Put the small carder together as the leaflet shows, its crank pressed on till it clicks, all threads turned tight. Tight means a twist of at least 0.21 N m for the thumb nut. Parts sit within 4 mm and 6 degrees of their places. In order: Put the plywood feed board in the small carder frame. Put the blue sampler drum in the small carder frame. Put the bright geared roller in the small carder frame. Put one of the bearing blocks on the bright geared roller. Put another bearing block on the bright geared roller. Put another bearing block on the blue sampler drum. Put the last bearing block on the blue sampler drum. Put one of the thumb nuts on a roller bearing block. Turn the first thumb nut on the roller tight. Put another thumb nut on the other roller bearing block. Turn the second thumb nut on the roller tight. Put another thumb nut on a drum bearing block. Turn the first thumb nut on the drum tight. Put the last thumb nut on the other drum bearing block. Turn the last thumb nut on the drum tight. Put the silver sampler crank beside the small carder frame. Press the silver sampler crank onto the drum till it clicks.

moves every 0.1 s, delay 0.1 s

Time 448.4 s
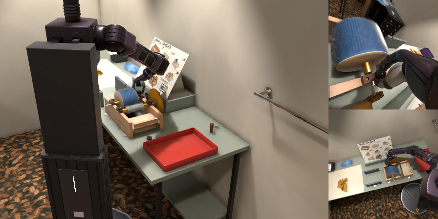C528 R463708703500600500405500531027t513519605i520558605m505558606r492534555l482533550e493642637

Rt500499500i500494500m500494500
Rt500499500i500494500m500499500
Rt500505499i499498499m500497499
Rt501521494i498493497m500492496r500500498l500500499
Rt503529490i498490495m500488494l501500498
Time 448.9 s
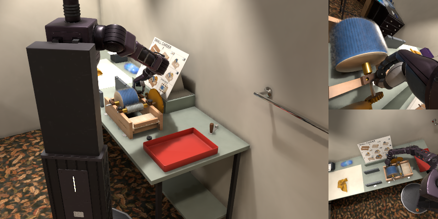C528 R463708704500600500405500531022t513520604i520554605m505555606r492534555l482533550e493642637

R500500499500508500500t502526491i498489496r500500497
R499500500500526499500i498488496m500488495l501500498e516499483
R499500499500543499500r500500498l500500498
R499500499500549500500t505528490i498487496m499486494r500500498l500500498e517505472
R498500500501550501500t510532487i498485495m499482492r500500498l500500498e502520470
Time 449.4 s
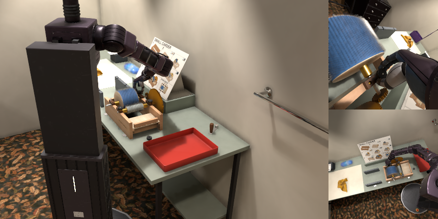C528 R463708703501600499429501571019t505523603i520552605m506556606r492534551l482533547e499642629

R499500502501552500500t514533485m498480490r500500498e489531471
R500499503501555500500t519533485i497488495m498479490r500500498l500500498
R502499503501557499500t519534485i497492497r500500498
R502499504501557499500
R502499502501544499500t523533485i497490496m496478489r499501499l500501499
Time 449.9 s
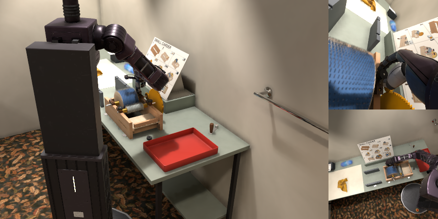C528 R462709704499600499512501599015t501524603i521547604m510557605r492533549l482533544e488658619

R503499501501523499500t524533484m494477488
Rt517535482i498490496m494472486
Rt497520489i498489495m495479491r500501499l500501499
Rt494514493i497486494r500501499
R501499492t495513494i496485494
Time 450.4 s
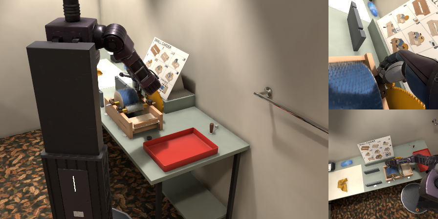C528 R462708706499600501532499595000t523544598i522548604m500548604r492535547l482535543e483660620

R500497492t494507497i495488495m504488494r500500501l500500501
R499495493t492493503i498496498m505496498r500499503l501498502
R499491493t492482506i498503500m505504500r500499507l501498506
R499488493t491479507i500504501m504504501l500499504
R499490493t489477507m502504500l500500503
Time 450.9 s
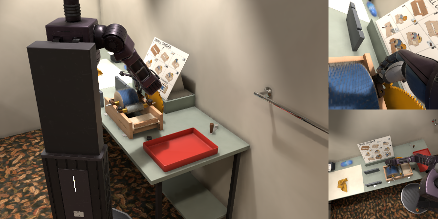C528 R463705704500600501532500595006t518534602i520551605m505553605r492534553l482533548e484660619

Rt493489502i499502500r500500502l500500501
Rt497498500i499501500m500500499r500500502l500500501
Rt500502500m500499500l500500501
Rt501503500l500500501
hold
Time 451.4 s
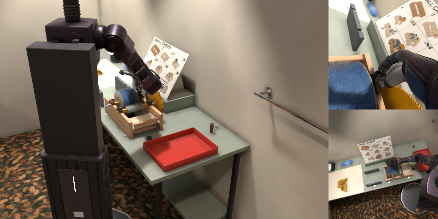C528 R463704704500600500532500595017t513524605i520553605m506553605r492534556l482533549e484660620

Rt500501500
R499499499
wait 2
R499498499t500496500i500504500m499504500
R500496499t500484500i500516500m499516500
R500492500500498499500t500484500i500516500m500516500
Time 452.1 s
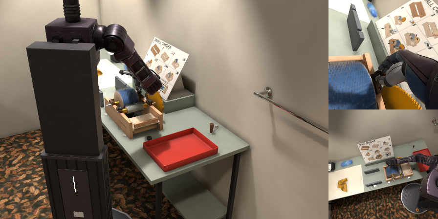C528 R463704704500600500532500595019t513524605i520555606m505555605r492534556l482533549e485660620

R502487500499494499500
R508479499499486499500m500505500
R516473498500479498500
R524473493500473498500
R528476487500470498500
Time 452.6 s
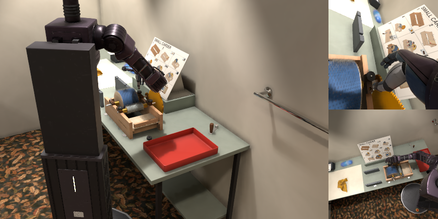C528 R467695703502600500511500599048t513509605i520570606m505570605r492534556l482533549e496652618

R529480480500468497500
R526485474500468497500
R523491467500468498500
R519494461501469498500
R516498456501470498500
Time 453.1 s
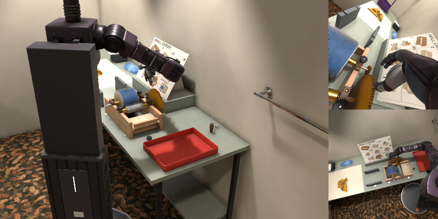C528 R481688692507600503458500591049t513509605i520570606m505570605r492534556l482533549e514634607

R512502453501471498500
R509506451501472499500
R506508449501473499500
R503512447501474499500
R500515445501475499500
